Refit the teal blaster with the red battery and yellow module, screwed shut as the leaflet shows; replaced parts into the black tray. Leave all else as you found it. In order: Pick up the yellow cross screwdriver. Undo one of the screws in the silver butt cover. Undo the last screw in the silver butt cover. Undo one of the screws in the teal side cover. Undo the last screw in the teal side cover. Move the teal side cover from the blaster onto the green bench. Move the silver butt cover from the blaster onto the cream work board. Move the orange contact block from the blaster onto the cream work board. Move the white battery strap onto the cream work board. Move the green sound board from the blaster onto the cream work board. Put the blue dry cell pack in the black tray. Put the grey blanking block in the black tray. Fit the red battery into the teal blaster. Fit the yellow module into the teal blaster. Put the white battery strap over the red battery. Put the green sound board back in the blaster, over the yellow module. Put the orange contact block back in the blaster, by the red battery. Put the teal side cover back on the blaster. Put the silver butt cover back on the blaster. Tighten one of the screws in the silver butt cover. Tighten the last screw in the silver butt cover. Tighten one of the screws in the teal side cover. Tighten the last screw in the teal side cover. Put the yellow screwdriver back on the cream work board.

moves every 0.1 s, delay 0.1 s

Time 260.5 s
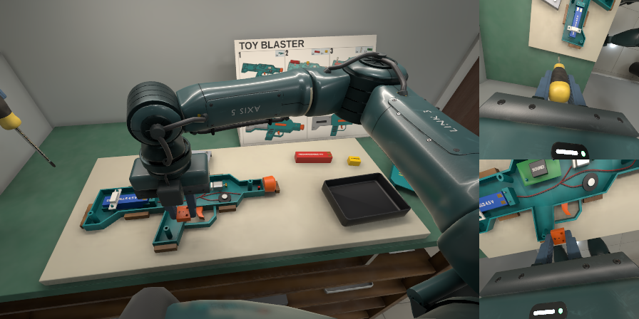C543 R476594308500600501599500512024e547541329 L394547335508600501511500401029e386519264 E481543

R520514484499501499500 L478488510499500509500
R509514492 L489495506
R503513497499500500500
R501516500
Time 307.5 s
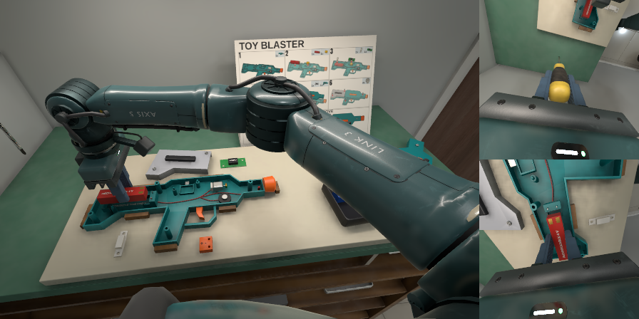C543 R437600329500600500511500401023e511545319 L388544338500600500511500401029e390516267 E481543

hold
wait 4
R500502500500499500500
R501504500
R501505500
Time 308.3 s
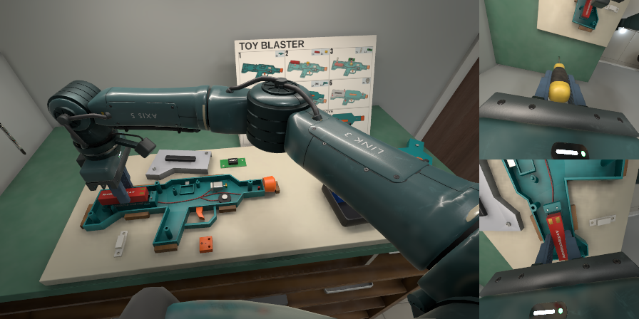C543 R437601329500600500512500401023e511545319 L388544338500600500511500401029e390516267 E481543

R500504500
R500504500
R500504500
hold
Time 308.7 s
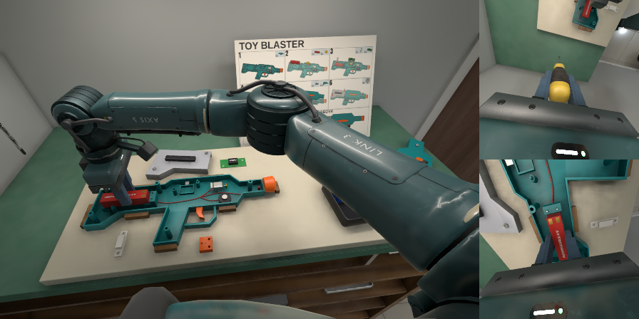C543 R437603329500600500512500401023e511547319 L388544338500600500511500401029e390516267 E481543

hold
hold
R500501500
R500503500
R500505499
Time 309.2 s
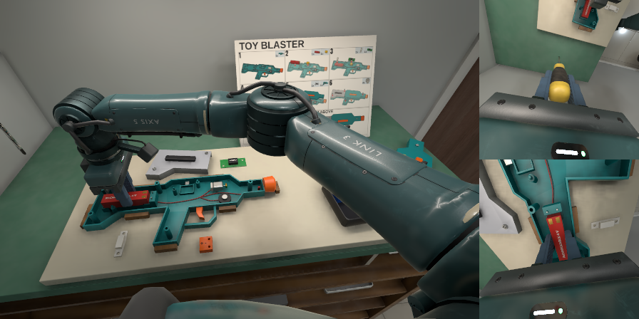C543 R437604329500600500512500401023e511547319 L388544338500600500511500401029e390516267 E481543

R500505499
R500505500
R500503500
hold
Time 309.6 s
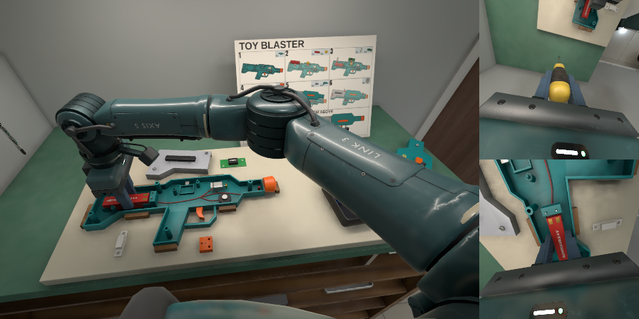C543 R437606329500600500512500401023e511548319 L388544338500600500511500401029e390516267 E481543

hold
R500501500
R500500500500500500510
R500500500500500500508
hold
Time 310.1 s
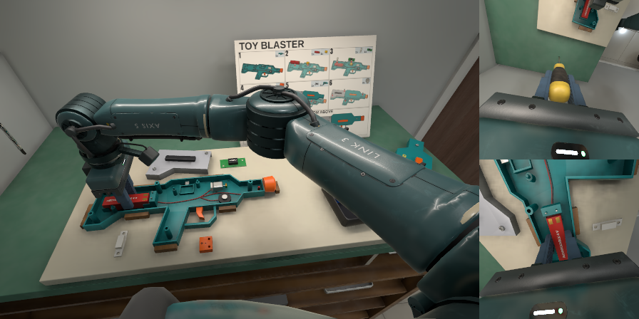C543 R437606329500600500512500401032e511548318 L388544338500600500511500401029e390516267 E481543

hold
hold
R500497500
R500492500
R500487500
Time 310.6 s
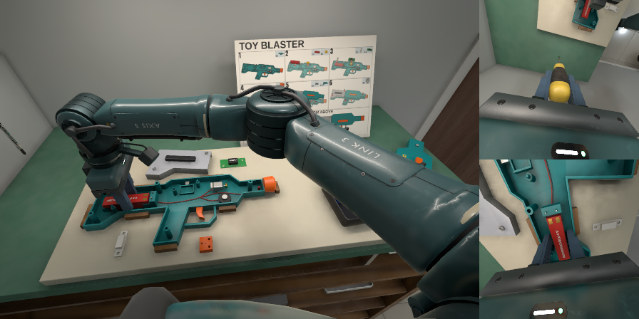C543 R437605329500600500512500401031e511547319 L388544338500600500511500401029e390516267 E481543

R500484501
R500483501
R501484500500501500503
R508485501500506500500
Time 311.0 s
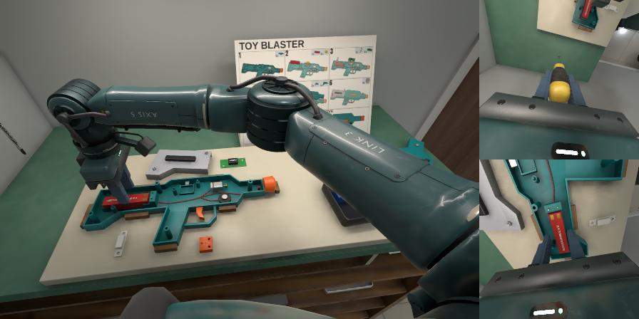C543 R437598329500600500512500401031e511544319 L388544338500600500511500401029e390516267 E481543

R517484504500512500500
R532487509500522500500
R546490512500532500500
R557493514499540500500
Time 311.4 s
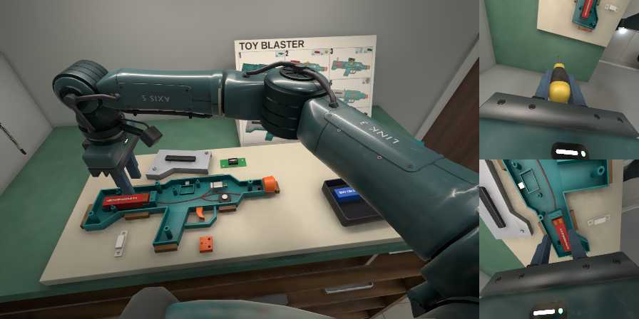C543 R447593331500600501488501401034e524541325 L388544338500600500511500401029e390516267 E481543

R561495514499543499500
R563498515499545499500
R563499516500545499500
R564500516500545499500
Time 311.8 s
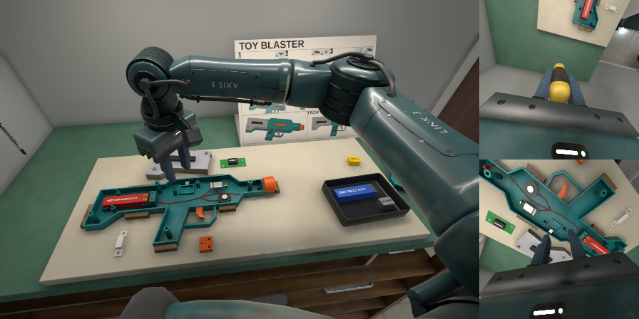C543 R469591336500600500438500421034e543541329 L388544338500600500511500401029e390516267 E481543

R563500515499545500500
R564501515499545500500
R564501516500545499500e556496486
R564501516500545499500
